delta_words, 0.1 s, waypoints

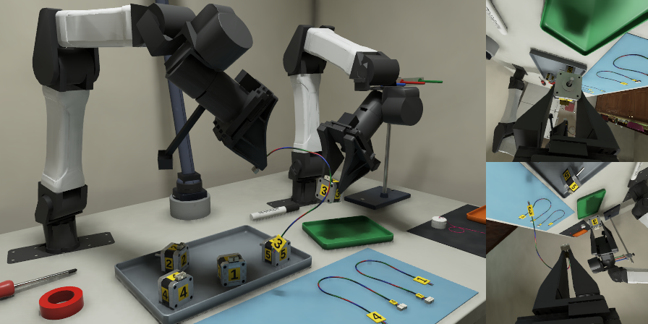R 23 153 634, 72 63 29, -24 -17 96, 8. L 181 243 809, -64 68 -36, 58 12 -81, 42. Camera 366, 0 23 97, 100 1 0

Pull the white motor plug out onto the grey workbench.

R left 4 down 30 near 39 tipnear 5 cw 3 tipleft 5 close 8 L right 35 down 25 away 16 tipnear 1 ccw 1 tipright 6 close 10
